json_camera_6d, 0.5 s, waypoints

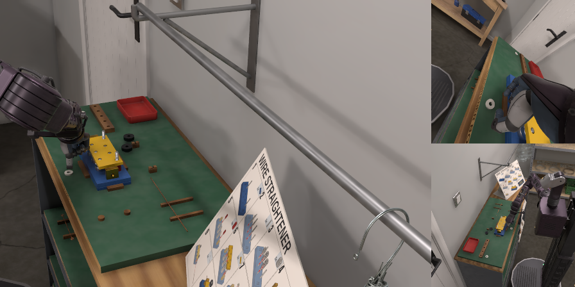R -357 48 1554, -3 88 48, -8 -48 88, 18, tips 13 18 90, 14 60 91, 5 37 63, -8 34 55, -18 33 50. Base. Camera 841, 3 -88 -47
{"arm": {"position": [-0.357, 0.048, 1.554], "rotation": [-0.997, 0.014, -0.082, -0.078, -0.476, 0.876], "gripper": 0.018, "thumb": [0.013, 0.018, 0.090], "index": [0.014, 0.060, 0.091], "middle": [0.005, 0.037, 0.063], "ring": [-0.008, 0.034, 0.055], "little": [-0.018, 0.033, 0.050]}, "base": [0.000, 0.000, 0.000]}

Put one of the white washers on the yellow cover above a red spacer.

{"arm": {"position": [-0.367, 0.068, 1.566], "rotation": [-0.997, 0.014, -0.080, -0.077, -0.476, 0.876], "gripper": 0.018, "thumb": [0.013, 0.018, 0.090], "index": [0.013, 0.060, 0.091], "middle": [0.005, 0.037, 0.063], "ring": [-0.008, 0.034, 0.055], "little": [-0.018, 0.033, 0.050]}, "base": [0.000, 0.000, 0.000]}
